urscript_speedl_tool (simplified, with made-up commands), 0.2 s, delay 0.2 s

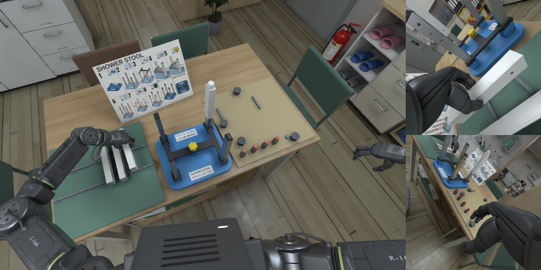R 554 641 241, 0 100 0, -74 1 67, 52, tips 12 7 104, 20 72 106, 5 72 105, -9 34 56, -18 32 50. L -322 836 383, -4 100 8, -92 -1 -40, 22, tips 13 -21 104, 20 -56 105, 5 -56 106, -8 -34 51, -18 -33 46. Base. Camera 1683, 2 88 47, 100 -2 0

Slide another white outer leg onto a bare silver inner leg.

right: speedl(in_tool([0.000, 0.000, 0.000, 0.00, 0.00, 0.00]), a=5)
right: rq_move(91)
right: set_thumb([0.000, 0.000, 0.000])
right: set_index([0.000, 0.000, 0.000])
right: set_middle([0.000, 0.000, 0.000])
right: set_ring([0.000, 0.000, 0.000])
right: set_little([0.000, 0.000, 0.000])
left: speedl(in_tool([-0.047, -0.075, -0.223, 0.00, -0.73, -0.02]), a=5)
left: rq_move(232)
left: set_thumb([0.000, 0.000, 0.000])
left: set_index([0.000, 0.000, 0.000])
left: set_middle([0.000, 0.000, 0.000])
left: set_ring([0.000, 0.000, 0.000])
left: set_little([0.000, -0.005, -0.005])
set_base([0.000, 0.000, 0.00])
